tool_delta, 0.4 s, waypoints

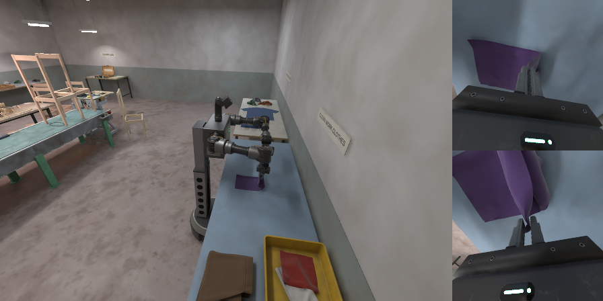R 327 1047 1325, -13 99 3, 98 13 -16, 13. L 347 1035 1487, -12 99 2, 98 12 -16, 4. Base. Camera 1180, 1 50 86, 100 -2 0

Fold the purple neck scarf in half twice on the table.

R500484500503500500497 L499483501504500500497 B500500500
